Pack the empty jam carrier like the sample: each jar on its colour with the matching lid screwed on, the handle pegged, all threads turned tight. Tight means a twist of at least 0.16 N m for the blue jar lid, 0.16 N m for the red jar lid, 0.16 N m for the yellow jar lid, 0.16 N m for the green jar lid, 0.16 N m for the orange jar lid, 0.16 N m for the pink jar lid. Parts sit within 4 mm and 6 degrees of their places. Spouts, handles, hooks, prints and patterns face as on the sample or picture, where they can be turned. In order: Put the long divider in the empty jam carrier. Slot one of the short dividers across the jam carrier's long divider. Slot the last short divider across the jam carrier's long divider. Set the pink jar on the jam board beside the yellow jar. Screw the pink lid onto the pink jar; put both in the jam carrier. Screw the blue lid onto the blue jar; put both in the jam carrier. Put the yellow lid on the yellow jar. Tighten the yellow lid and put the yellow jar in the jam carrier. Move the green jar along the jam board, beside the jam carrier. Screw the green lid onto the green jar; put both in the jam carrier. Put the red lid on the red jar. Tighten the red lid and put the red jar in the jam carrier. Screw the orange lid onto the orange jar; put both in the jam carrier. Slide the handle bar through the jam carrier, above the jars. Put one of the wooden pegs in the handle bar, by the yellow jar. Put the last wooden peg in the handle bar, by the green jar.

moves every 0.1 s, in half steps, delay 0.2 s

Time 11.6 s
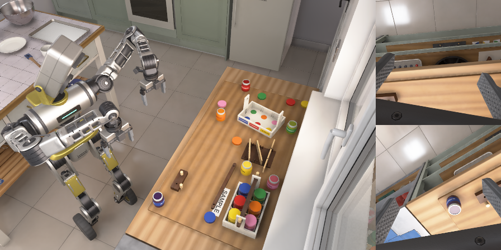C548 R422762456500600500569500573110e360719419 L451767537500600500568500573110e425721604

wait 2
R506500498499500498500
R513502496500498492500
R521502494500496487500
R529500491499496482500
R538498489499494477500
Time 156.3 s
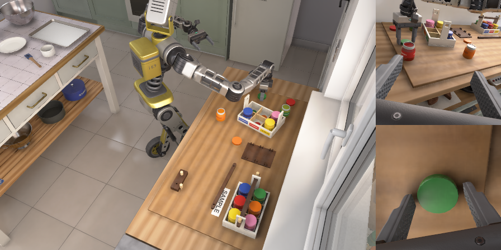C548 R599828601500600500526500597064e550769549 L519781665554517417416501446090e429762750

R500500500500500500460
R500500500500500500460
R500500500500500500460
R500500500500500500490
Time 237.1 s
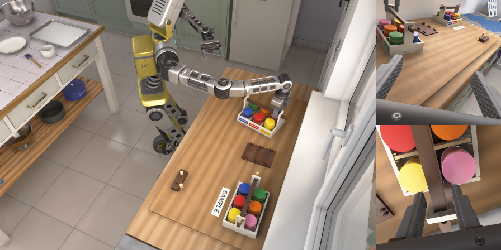C548 R606801538500600500564500577034e534750534 L529781636520518404402500479090e476762747

R430466448503550503500
R409480431503560503500
R401492427505562503500
R399498426507564502500
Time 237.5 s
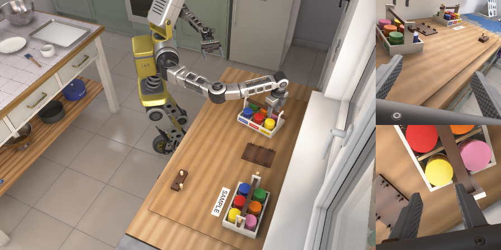C548 R598793532499600501578500562044e528748524 L529781636520518404402500479090e476762747

R399500426507566502500
R399502426505564503500
R401502427505564503500
R403500427506564500500
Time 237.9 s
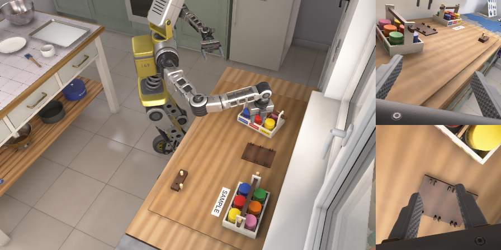C548 R577792516500600506598499519044e506749505 L529781636520518404402500479090e476762747

R403500427506564500500
R403498427506562500500
R403498427506562498500e395494490
R403500427504564499500e398498499
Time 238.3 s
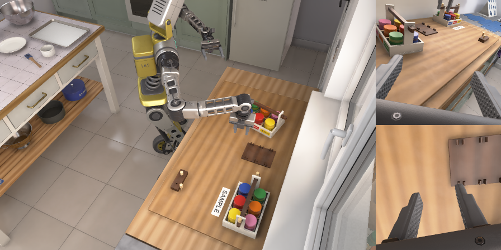C548 R552792498504599510594500465044e482747497 L529781636520518404402500479090e476762747

R405500426505564496500e402500506
R404500424503562497500e408498513
R404500424503562497500e417500516
R404500424503562497500
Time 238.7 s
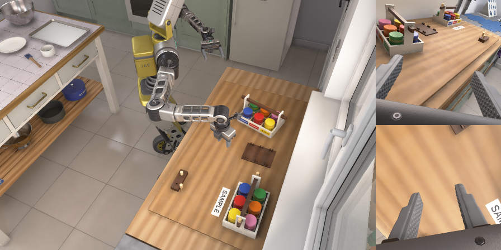C548 R531792482511599510566500425044e459746496 L529781636520518404402500479090e476763747

R404500424501562496500
R402504425501564496500
R404506424501564496500e447506524
R406516424499562496500e456514521
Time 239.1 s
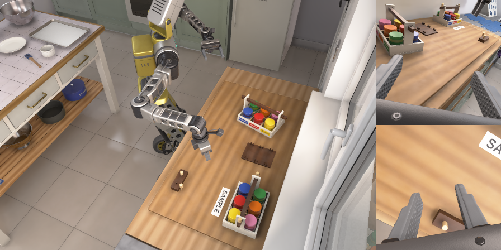C548 R510792465518598505524500403044e441746501 L529781636520518404402500479090e476762747

R411528426498560494500
R428544442499554496500
R449552461499544496500
R475546478498530499500
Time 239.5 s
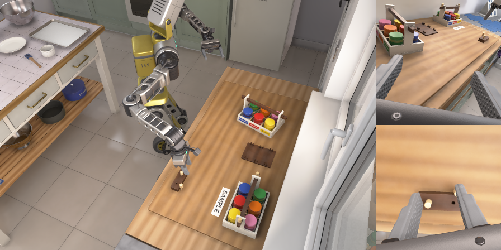C548 R490797449522597495477500403044e431748506 L529781636520518404402500479090e476762747

R491532490498518501500
R499516498498508501500
hold
hold
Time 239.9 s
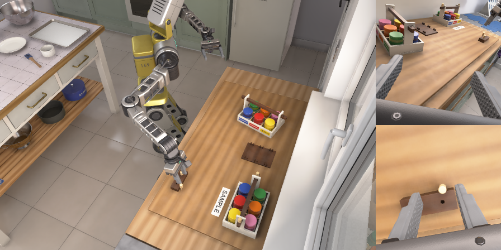C548 R485805445522597490458500409044e429751507 L529781636520518404402500479090e476762747

R500500500
R500504500500500500484
R498518499
R497536497
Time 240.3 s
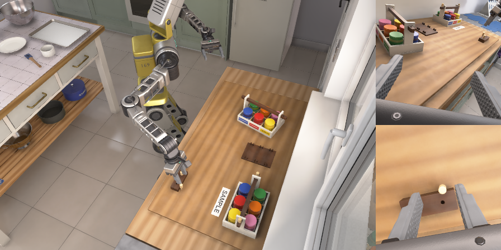C548 R485806445522597489458499409039e428751508 L529781636520518404402500479090e476762747

R497550497e504528499
R499556498
R500548500
R500536500
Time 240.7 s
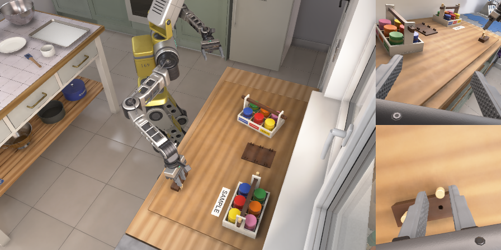C548 R484814444522597489457500410028e429754508 L529781636520518404402500479090e476762747

R500526500
R500516500
R500506500
hold
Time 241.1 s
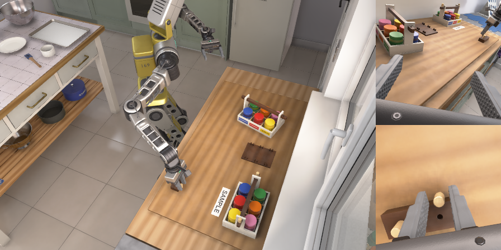C548 R484822444522597489458500409028e429758508 L529781636520518404402500479090e476762747

R500500500502500499472
hold
R500500500500500500500
hold
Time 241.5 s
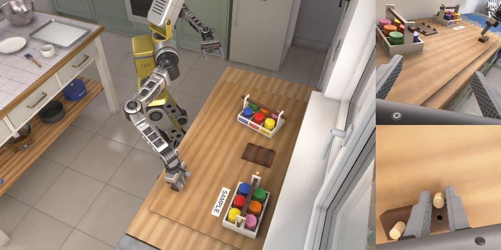C548 R484822444522597490457500409013e430758507 L529781636520518404402500479090e476762747

hold
hold
R500492500
R500484500
R500476500
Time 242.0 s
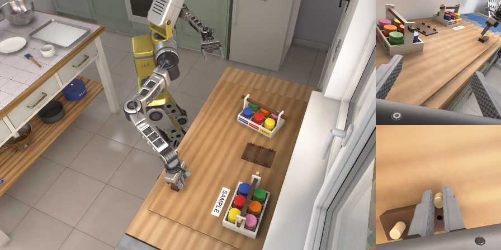C548 R484822444522597490458500409012e430758507 L529781636520518404402500479090e476762747

R500470500
R500464500
R502456501
R506432507500502500500e498478499
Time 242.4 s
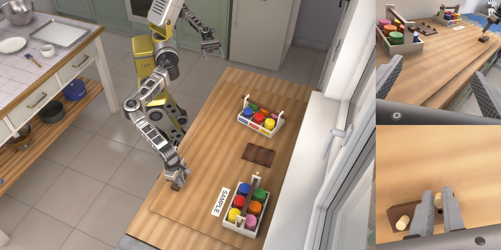C548 R484816444522597490457500409012e429756507 L529781636520518404402500479090e476762747

R516406512500504500500e498468499
R536400523500506500500e505464496
R557408537
R578428550500504500500
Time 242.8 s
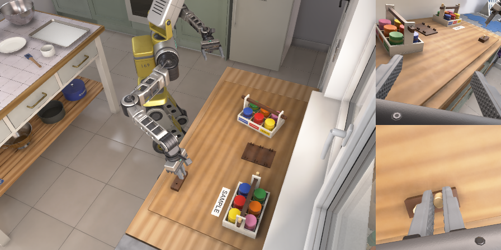C548 R487800446522597489455500410012e428750508 L529781636520518404402500479090e476763747

R591448560500506500500
R597468565500506500500e540486480
R599484566502504499500
R602494568502504499500
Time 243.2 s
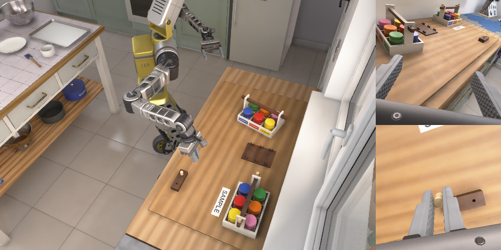C548 R502786456521597488452499412012e433743505 L529781636520518404402500479090e476762747

R604498567500506500500
R602500568499506498500e574500476
R602500570499504498500e581508478
R602500568499504498500e590510481
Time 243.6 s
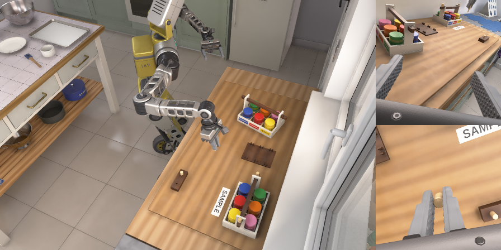C548 R524784471520597488449500414012e445740500 L529781636520518404402500479090e476762747

R602502568500506500500e594514487
R602500568502506499500e600520493
R602500568502504499500
R602500568500504500500
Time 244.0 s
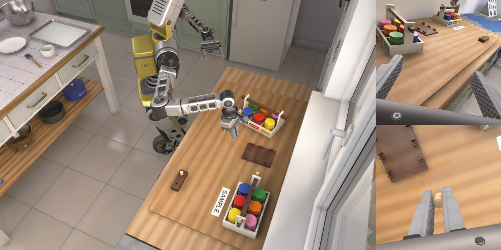C548 R549784488520597487445500416012e464743496 L529781636520518404402500479090e476762747

R602500568500506500500
R602500570499506498500
R602500570499504498500
R602500568500504500500
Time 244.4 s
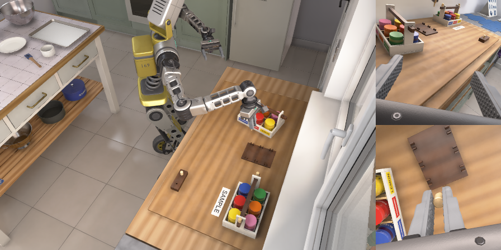C548 R572784503519597487442500418012e489748498 L529781636520518404402500479090e476762747

R602500568500504500500
R602500568498504499500
R599500566498504499500
R586500558499504498500
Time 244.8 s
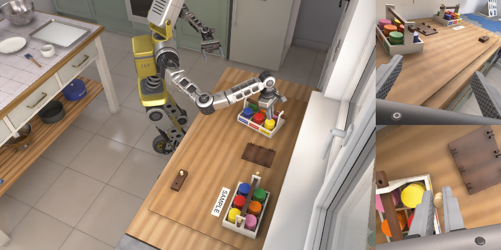C548 R591784516518597486440500420012e514752510 L529781636520518404402500479090e476762747

R571500548499504498500
R549500531
R530500518
R514500506
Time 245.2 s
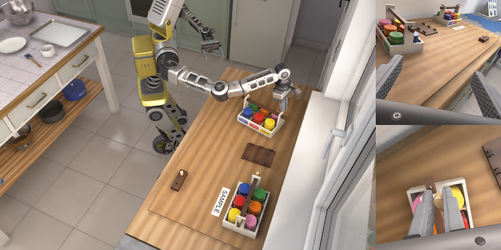C548 R611784530518597485437500423012e531750529 L529781636520518404402500479090e476762747

hold
hold
R498518499
R500534500
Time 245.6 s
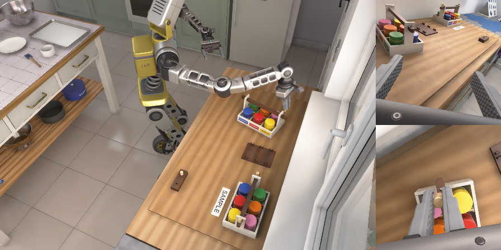C548 R614784531519597485437500423012e534749534 L529781636520518404402500479090e476762747

R500538500
R500532500
R499522498
R499516498
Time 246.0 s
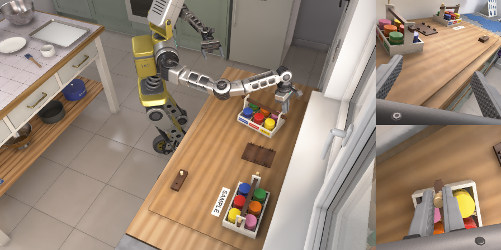C548 R614790531518597485437500423012e534751533 L529781636520518404402500479090e476762747

hold
R500506500
hold
hold
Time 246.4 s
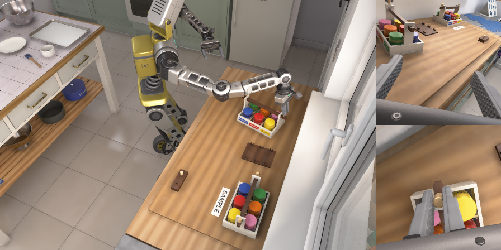C548 R614792531519597485437500423012e533753532 L529781636520518404402500479090e476762747

R500514500
R498524501
R498528501
R498530501
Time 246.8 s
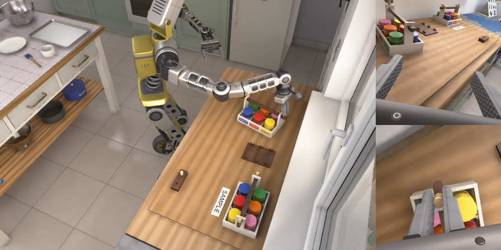C548 R614794531519597485437500423012e533753532 L529781637520518404402500479090e476762747

R498526501
hold
hold
R500508500
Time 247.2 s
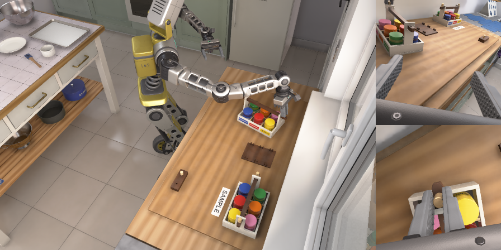C548 R614796531520597485437501423012e532755532 L529781636520518404402500479090e476762747

R500502500501500502512
hold
hold
R498498501
hold
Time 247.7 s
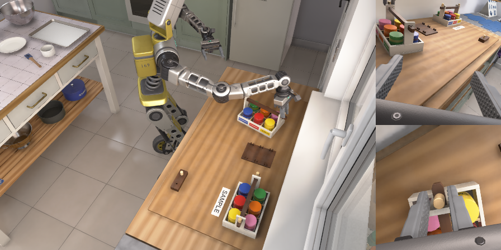C548 R614797531519597485437500423024e533755532 L529781636520518404402500479090e476762747

hold
hold
R500480500
R495462497501500502500
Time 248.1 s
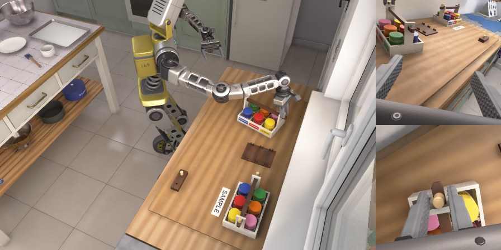C548 R614796531519597485437500423024e533755532 L529781636520518404402500479090e476762747

R473452487504492505500
R446454472510484512520
R415470454511480517500
R398490445512476519500
